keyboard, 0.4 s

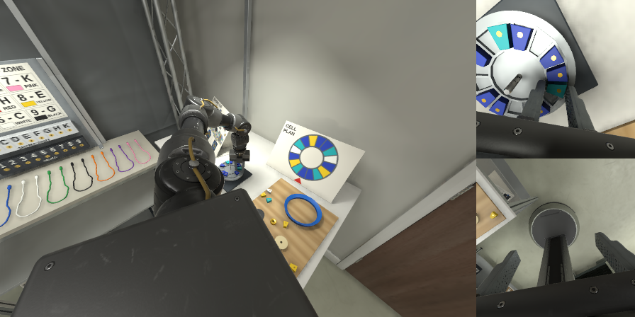R 268 389 -67, 0 100 0, 39 0 -92, 110. L 8 655 665, 0 100 0, 100 0 -3, 30. Base. Head 67 41. Camera 721, 0 66 75, 100 0 0

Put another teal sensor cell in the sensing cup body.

L> d1 r18 s12
